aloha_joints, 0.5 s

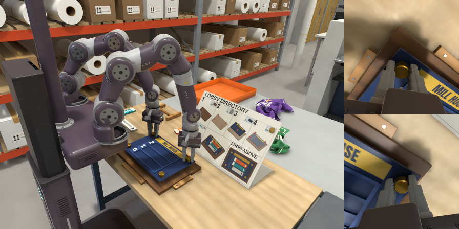R joints 27 19 38 107 0 16 -70, 337 -331 66, 0 0 -100, 68 -73 0, 24. L joints -43 29 33 93 1 26 69, 336 -75 67, 0 -1 -100, 45 -89 0, 24. Torso joints 732. Base. Camera -256 -897 714, 58 67 -47, 76 -65 2
[-0.757, 0.499, 0.573, 1.622, 0.015, 0.445, 1.213, 0.25, 0.472, 0.331, 0.672, 1.863, -0.001, 0.276, -1.219, 0.25, 0.732, 0.000, 0.000, 0.000]

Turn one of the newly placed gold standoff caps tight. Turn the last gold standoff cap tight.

[-0.758, 0.496, 0.580, 1.614, 0.017, 0.443, 0.109, 0.00, 0.471, 0.334, 0.671, 1.861, -0.006, 0.275, -0.110, 0.00, 0.732, 0.000, 0.000, 0.000]
